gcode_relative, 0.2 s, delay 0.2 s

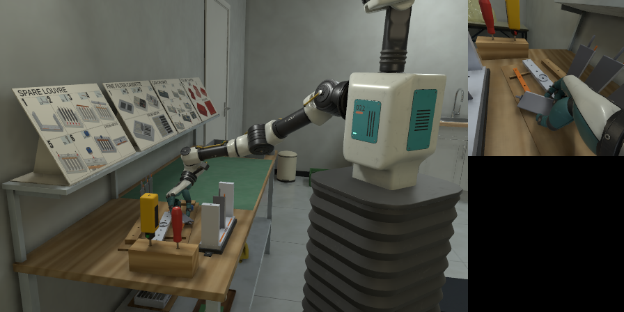R 375 -565 35, 4 47 -88, 98 15 13, 25, tips 15 19 124, 15 74 125, 6 44 69, -10 41 61, -21 40 55. Base. Camera 838 647 580, -48 -84 -23, -87 49 2

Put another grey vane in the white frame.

G91 G1 X-0.3 Y-0.6 Z10.4 A0.0 B0.0 C0.0 S10.1
M100 (middle) 0.0 0.0 -1.9
M100 (ring) -0.1 0.9 -1.3
M100 (little) -0.4 0.8 -1.0
